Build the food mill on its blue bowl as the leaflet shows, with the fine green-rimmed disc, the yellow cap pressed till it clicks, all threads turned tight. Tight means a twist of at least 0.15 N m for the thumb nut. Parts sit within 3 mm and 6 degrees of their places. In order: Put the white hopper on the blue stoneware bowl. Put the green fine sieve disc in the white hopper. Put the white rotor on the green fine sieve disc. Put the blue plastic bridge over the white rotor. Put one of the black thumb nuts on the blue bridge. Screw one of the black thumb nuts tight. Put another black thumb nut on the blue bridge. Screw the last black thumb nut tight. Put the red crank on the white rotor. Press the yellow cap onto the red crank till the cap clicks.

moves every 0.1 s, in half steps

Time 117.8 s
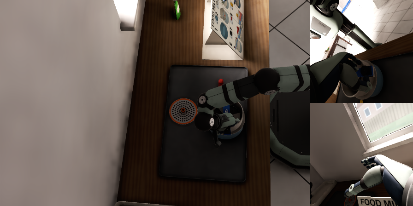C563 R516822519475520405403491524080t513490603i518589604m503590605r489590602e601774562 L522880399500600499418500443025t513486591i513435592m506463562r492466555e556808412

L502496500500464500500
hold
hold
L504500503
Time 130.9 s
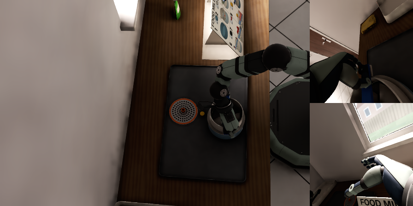C563 R516822519475520405403491524080t513490603i518589604m503590605r489590602e601774562 L523883399500600500465500594011t515479591i516446592m506464560r492466554e562791426

L503498496500604500500i503516491m500500497r500500497
L502498498500606500500t501483492i503517490m500500497
L500498498500608500500r500500498
L500498498502606500500m500500497r500500498
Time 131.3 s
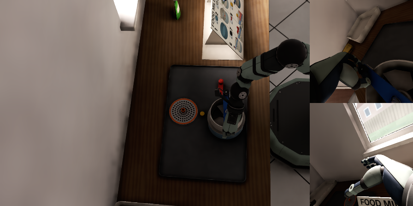C563 R516822519475520405403491524080t513490603i518589604m503590605r489590602e601774562 L522883399500600500542500591010t514478591i516446592m506464557r492466551e571779422

L500498498500606500500
L502500498500606500500m500500497r500500498
L502500500500606500500e540484427
L500500500500606500500i502518490m500499498r500499498e526492459
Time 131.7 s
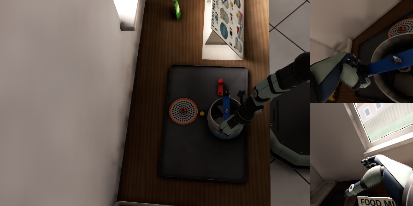C563 R516822519475520405403491524080t513490603i518589604m503590605r489590602e601774562 L522883399500600500594500534010t514478591i516446592m506463554r492466549e581774406

L500500500500604500500e508504469
L500498502500604498500
L500498502500606498500
L500498502500608500500t503484491r500499499
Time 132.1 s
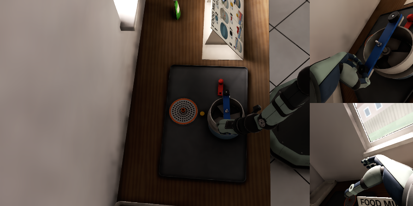C563 R515822519475520405403491524080t513490603i518589604m503590605r489590602e601774562 L522883399501600501591499459011t513478591i516446592m506463553r492465548e583776396

L502500502500610500500
L501500504500608500500
L501500506500610500500
L501500506500610500500
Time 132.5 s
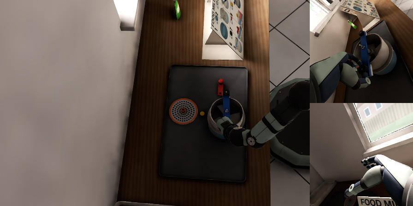C563 R516822519475520405403491524080t513490603i518589604m503590605r489590602e601774562 L522883399500600500533500406011t514478591i516446592m506463553r492464547e577787389

L503500506500606500500
L503500505500592500500
L503500505498574500500
L503500505498544500500
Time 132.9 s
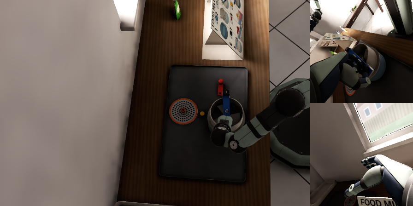C563 R515822519475520405403491524080t513490603i518589604m503590605r489590602e601774562 L522883399500600500472500404011t514478591i516446592m506463553r492464547e569799389

hold
L504500503
hold
L504500503500502498500
L503500505500518498500
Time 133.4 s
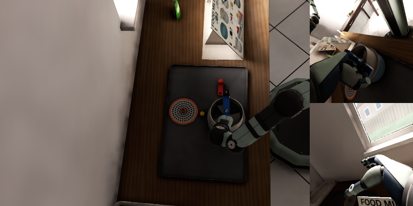C563 R516822519475520405403491524080t513490603i518589604m503590605r489590602e601774562 L522883399500600500468500405011t514478591i516446592m506463553r492464547e568801388

L503500505500536500500
L503500505500548500500
L503502505498550500500
L503502505498548500500
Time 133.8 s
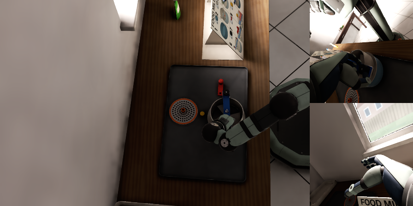C563 R516822519475520405403491524080t513490603i518589604m503590605r489590602e601774562 L522883399500600500441500419011t515478591i516446592m506463553r492464547e564806390

L503502505500548500500
L503502505500550500500
L504502503500548500500e483516524
L504502503500532500500
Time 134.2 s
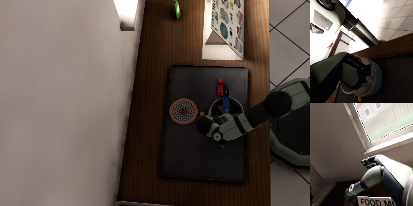C563 R516822519475520405403491524080t513490603i518589604m503590605r489590602e601774562 L522883399500600500416500445011t517478591i516446592m506463553r492464547e561810393

L504502503500512500500
hold
hold
L504502503500524500500
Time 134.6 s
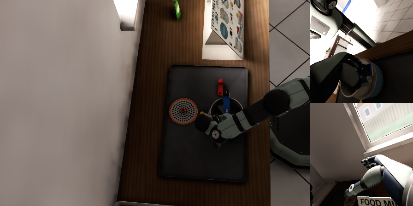C563 R516822519475520405403491524080t513490603i518589604m503590605r489590602e601774562 L522883399500600500414500450011t518478591i516446592m506463553r492464547e561810394

L504502503500550500500
L504502503500562500500
L504502501500558500500e484500546
L504500501498536500500
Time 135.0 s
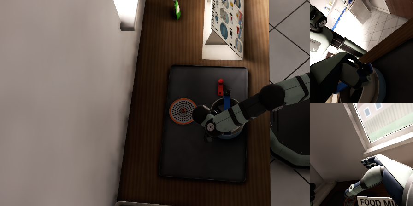C563 R516822519475520405403491524080t513490603i518589604m503590605r489590602e601774562 L522883400500600500401501486011t519477591i516446592m506463553r492464547e558811401

L504500501
hold
hold
L504500499500522500500e493500521
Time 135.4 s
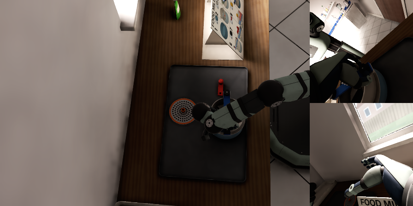C563 R516822519475520405403491524080t513490603i518589604m503590605r489590602e601774562 L522883400501600500400500492011t520478591i516446592m506463553r492464547e557811403

L504500499500544500500t495484491r500499499e487496549
L506500501500554500500e488494561
L506500501500550500500e487504565
L504500499500532500500
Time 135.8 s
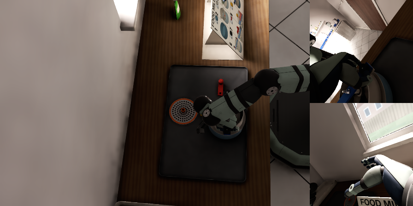C563 R515822519475520405403491524080t513490603i518589604m503590605r489590602e601774562 L522883399500600499403500525010t520477591i515446592m506463553r492464546e555809415

hold
L504500499
hold
Lt494487494i502514493
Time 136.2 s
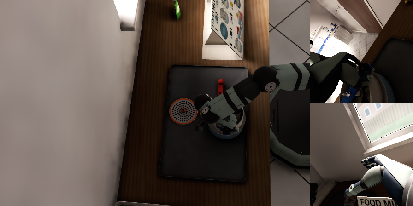C563 R516822519475520405403491524080t513490603i518589604m503590605r489590602e601774562 L522883399500600499404500530010t521478591i515446592m506463553r492464546e555809416

Lt498496498i501505498e499500508
Lt500501500i501500500
Li500499500
Lt500501500i500499500e499500506
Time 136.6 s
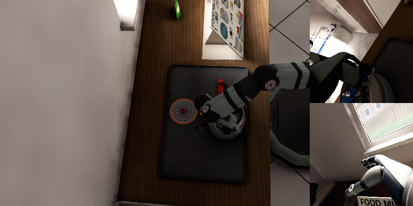C563 R516822519475520405403491524080t513490603i518589604m503590605r489590602e601774562 L522883399500600499405501530012t521479591i515445593m506463553r492464546e555809417

Lt499501500i500499500
L504496501t499504501i500497500
L504484503500496502500t497507501i499492499m500501503r500501503e506482503
L503468505499488504500t494506500i499494499m500500505r500502505
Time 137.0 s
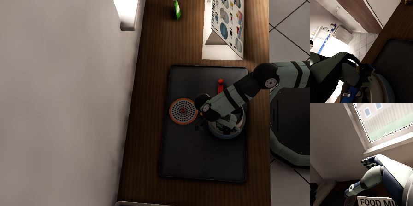C563 R516822519475520405403491524080t513490603i518589604m503590605r489590602e601774562 L522882399500600499405501530015t521481591i515443593m506463553r492464546e555807419

L505458519499474506500t494502499m500500505r500502506
L506458533499462506500t496498499m500500505r500502505
L503470551499450508500t498497499m500500504r500501504
L501482567499440510500i500501500m500500504r500500503
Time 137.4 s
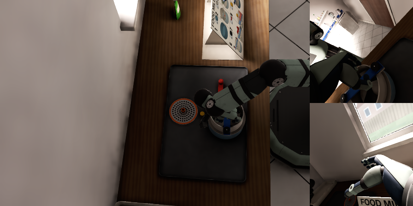C563 R516822519475520405403491524080t513490603i518589604m503590605r489590602e601774562 L522874405497600499400497508021t515484591i514438592m506463559r492466553e559797416

L501492577498438512500
L503498577500438512500
L503498579502438512500
L501498579504436515500
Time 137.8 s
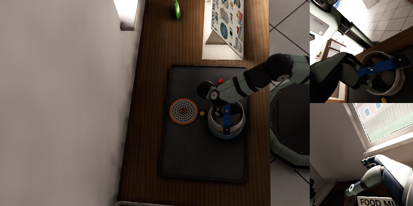C563 R516822519475520405403491524080t513490603i518589604m503590605r489590602e601774562 L522873423489599494410488458019t514483590i514439592m506463562r492466555e563790417

L501500579506436515500
L502500577508438515500
L501498577508438515500
L501498577508438515500
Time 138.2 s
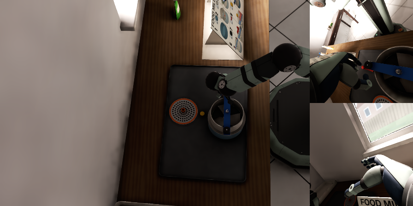C563 R516822519475520405403491524080t513490603i518589604m503590605r489590602e601774562 L521873440482598491441482421019t514483590i514439592m506463562r492466555e569782421

L501500579510438516500
L501500577512438518500
L501504577512438518500e525476526
L502514573512440518500
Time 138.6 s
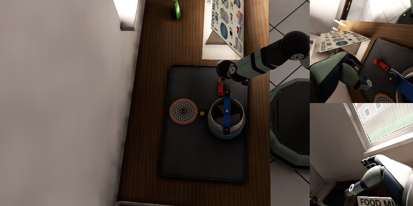C563 R516822519475520405403491524080t513490603i518589604m503590605r489590602e601774562 L521873457475596488485484402019t514483590i514439592m506463562r492466555e575775427

L501540563514442518500
L500566546514446518500
L501584524512458514500
L501592508509470509500
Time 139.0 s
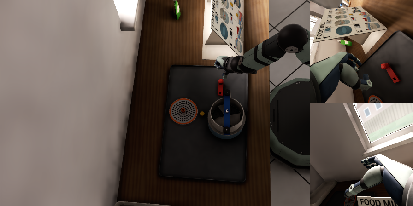C563 R516822519475520405403491524080t513490603i518589604m503590605r489590602e601774562 L521886467469594486524493403019t514483590i514439592m506463562r492466555e572779435

L502584500507478507500
L502568498505482507500
L504548499503488506500
L504534499503492505500
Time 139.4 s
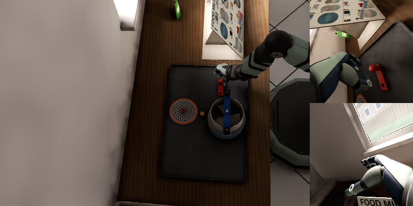C563 R516822519475520405403491524080t513490603i518589604m503590605r489590602e601774562 L521901467467593485538498407019t514483590i514439592m506463562r492466555e564790437

L502518500
hold
hold
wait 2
L500506498
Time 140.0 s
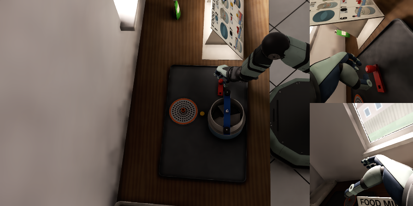C563 R516822519475520405403491524080t513490603i518589604m503590605r489590602e601774562 L521904467467593485539500408019t514483590i514439592m506463562r492466555e563792438

L498514500
L498520500
L498524500
L500520500
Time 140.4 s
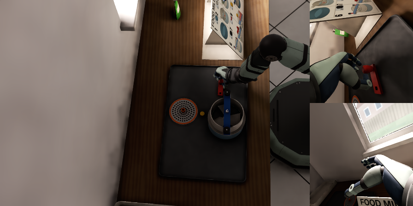C563 R516822519475520405403491524080t513490603i518589604m503590605r489590602e601774562 L520908467467593485539499408019t514483590i514439592m506463562r492466555e561796438

L502516500
hold
hold
hold
hold
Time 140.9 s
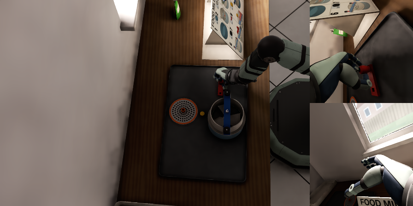C563 R516822519475520405403491524080t513490603i518589604m503590605r489590602e601774562 L520910468467593485539499408019t514483590i514439592m506463562r492466555e560798438

hold
L500498498
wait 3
Lt500497500i500504500
Lt500496500i500505500
Lt500496500i500505500
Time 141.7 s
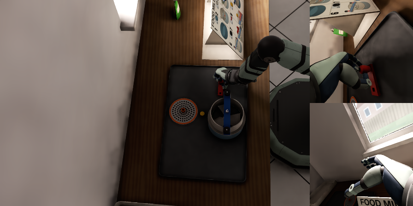C563 R516822519475520405403491524080t513490603i518589604m503590605r489590602e601774562 L520910468467593485539499408014t514480590i514443592m506463562r492466555e560798438

Lt500497500i501505500
Lt500498500i501505500
Lt500498500i501505500
Lt500499500i500501500
Lt500497499i500504498m500500499
Lt500493497i501507496m500500497r500500497
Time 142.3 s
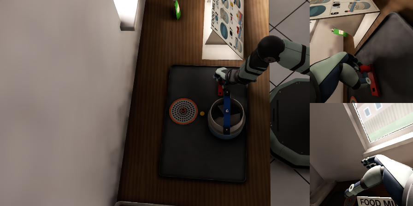C563 R516822519475520405403491524080t513490603i518589604m503590605r489590602e601774562 L520910468467593485539499408010t514478591i515447592m506463562r492466555e560798438

Lt501490495i502511494
L502492500t501491496i502510495m500500497
L502476500t501489496i502512495m500500497r500500498
L502456498500498502500r500500498
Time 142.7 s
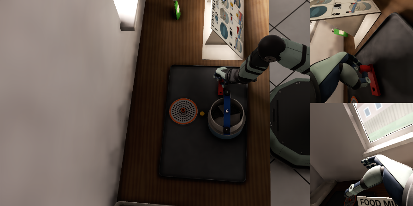C563 R515822519475520405403491524080t513490603i518589604m503590605r489590602e601774562 L520908468467593485539499408009t515476590i515447592m506463559r492466552e561796438

L500438498m500500497r500500498
L501422496t501489495r500500498
L501410492
L502402486500498500500i503512493m500500498r500500498
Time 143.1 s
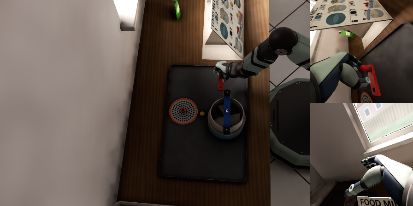C563 R516822519475520405403491524080t513490603i518589604m503590605r489590602e601774562 L520892467466593485540500408008t515476591i515448592m506463556r492466550e569783437

L503400480
L504404470500496500500
L504408456i500512493m500499498r500499499
L506424438500496498500
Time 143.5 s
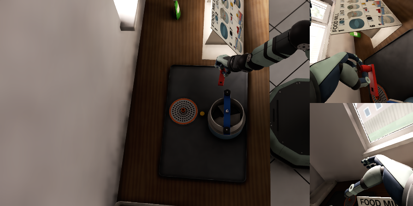C563 R516822519475519405403491524080t513490603i518589604m503590605r489590602e601774562 L520871461466593485542500409008t514476591i517448592m506463554r492466548e583769431

L509448418500496498500
L509472408500496500500
L507492404500496500500r500499499
L508506412500496500500
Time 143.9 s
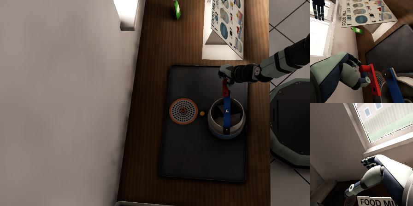C563 R516822519475520405403491524080t513490603i518589604m503590605r489590602e601774562 L522864443467593484544500410009t515476591i515448592m506462553r492465548e589765418

L508514424500496500500
L507518448
L504524472500498500500
L504520488
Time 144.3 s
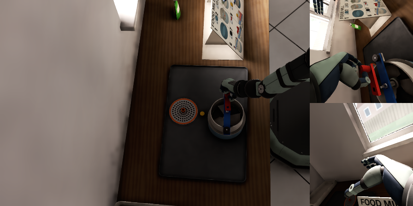C563 R516822519475520405403491524080t513490603i518589604m503590605r489590602e601774562 L523869431468593484546500411009t515476591i515448592m506462553r492464547e588767409

hold
L502500500
hold
hold
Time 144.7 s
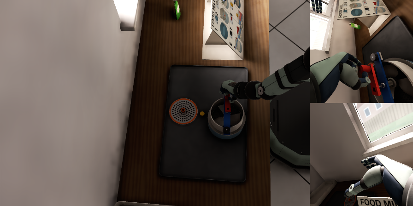C563 R516822519475520405403491524080t513490603i518589604m503590605r489590602e601774562 L523870431468593483546500411009t515476591i515448592m506462553r492464547e588768409

hold
L502500502498500502500
L502500502495500503500
L501500504495498503500
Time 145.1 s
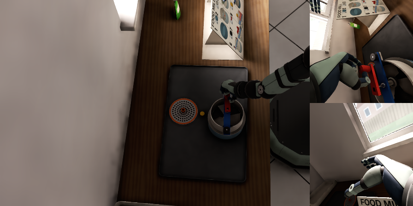C563 R516822519475520405403491524080t513490603i518589604m503590605r489590602e601774562 L523870431466592481546499411009t515476591i515448592m506462553r492464547e587768410

L501500504497498504500
L502500502498500502500
L502502500498500502500
L502506500
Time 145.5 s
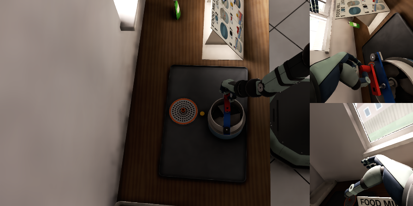C563 R516822519475520405403491524080t513490603i518589604m503590605r489590602e601774562 L522871432465592480547498412009t515476591i515448592m506462553r492464547e587767411

L502510500
L502510500
L502508498
L502510498
